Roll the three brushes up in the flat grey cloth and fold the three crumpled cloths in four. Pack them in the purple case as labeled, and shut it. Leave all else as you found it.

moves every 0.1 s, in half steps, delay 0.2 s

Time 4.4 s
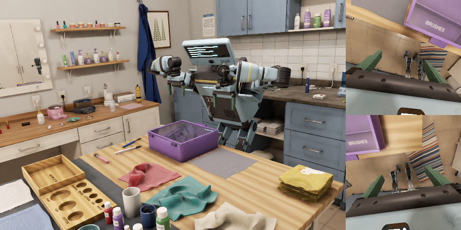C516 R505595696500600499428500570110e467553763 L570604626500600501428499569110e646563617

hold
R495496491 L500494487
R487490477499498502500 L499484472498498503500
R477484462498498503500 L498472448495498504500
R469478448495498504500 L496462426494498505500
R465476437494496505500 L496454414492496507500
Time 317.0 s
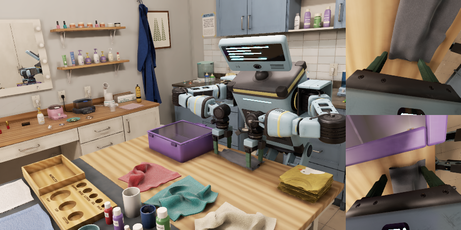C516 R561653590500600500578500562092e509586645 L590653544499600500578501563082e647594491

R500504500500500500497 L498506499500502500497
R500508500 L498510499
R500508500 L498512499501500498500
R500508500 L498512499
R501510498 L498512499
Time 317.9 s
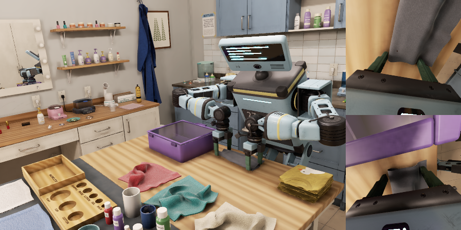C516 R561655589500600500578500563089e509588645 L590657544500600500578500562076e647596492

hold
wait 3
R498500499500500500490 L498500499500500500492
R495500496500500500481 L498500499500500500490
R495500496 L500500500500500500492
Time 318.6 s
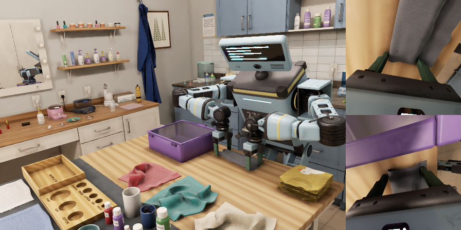C516 R561656589500600500578500562089e509588645 L590657544500600500578500562077e647596492

R495500496500500500490 L499500502500500500490
R495500496 L500500500500500500492
R495500496500500500490 L500500500500500500490
R497500498500500500490
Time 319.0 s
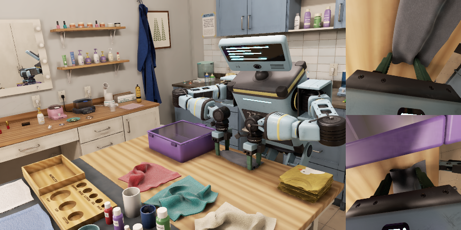C516 R560656589500600500578500562060e509588645 L590657544500600500578500562054e647596492

R498500496500500500493 L500500500498500499490
R496500495 L500498500498500499490
R495500496500500500490 L500500500500500500490
R495500496 L500500500500500500490
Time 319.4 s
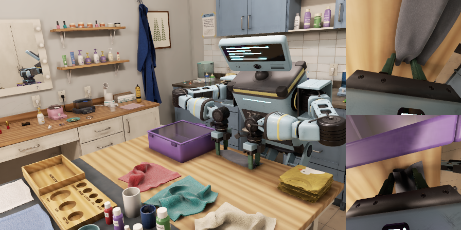C516 R560656588500600500578500562043e509588645 L590657544500600500578500562037e647596492

R495500496500500500490 L500500500500500500490
R495500496 L499500502500500500490
R495500496500500500490 L500500500500500500491
R496500495500500500490 L500500500
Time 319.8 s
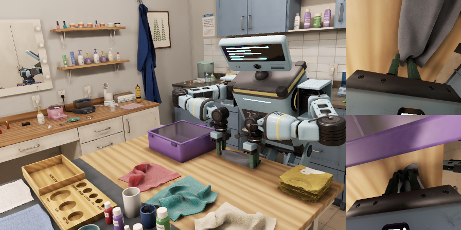C516 R559656587500600500578500562023e509588645 L590657544500600500578500562018e646596492

R496502495500500500493 L500500500500500500493
R496502495500500500493 L500502500500500500495
R495502496500502500494
L500502500
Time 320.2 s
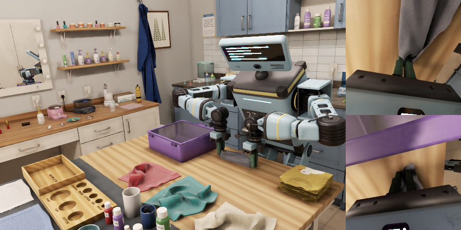C516 R558656586500600500578500563012e509588645 L590657544500600500578500562005e646596492

hold
hold
hold
R498500499500500500490
hold
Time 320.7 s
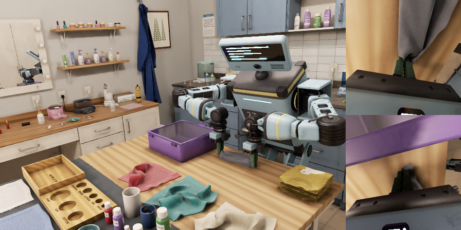C516 R557656586500600500579500562005e509588645 L590657544500600500578500562004e646596492

hold
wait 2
R498500499499498502500 L500500500
R497496498 L500498500499500502500
R498490499498498503500 L500490500498500503500
